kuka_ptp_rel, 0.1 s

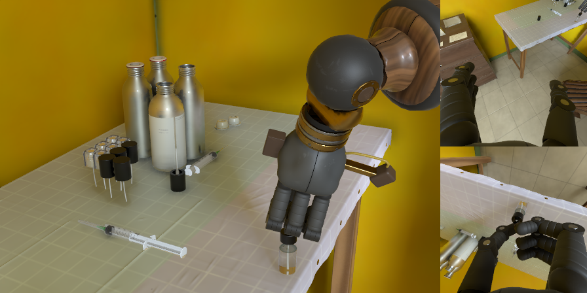R joints -19 32 106 8 -85 -52, 346 -483 96, 5 -38 -92, 47 82 -31, 0, tips 0 -1 144, 23 11 109, 0 12 108, -23 11 109. L joints 34 29 58 79 -89 -2, 661 339 293, 28 -77 -58, -96 -26 -13, 126, tips 0 76 145, 23 -74 147, 0 -74 147, -23 -74 147. Torso joints 907. Camera 605 60 455, -27 -88 -40, -96 30 -1

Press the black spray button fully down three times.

R: PTP_REL {A1 -0.47, A2 0.69, A3 1.30, A4 0.50, A5 -0.79, A6 0.61}
L: PTP_REL {A1 -0.18, A2 0.12, A3 0.24, A4 0.19, A5 0.01, A6 0.05}
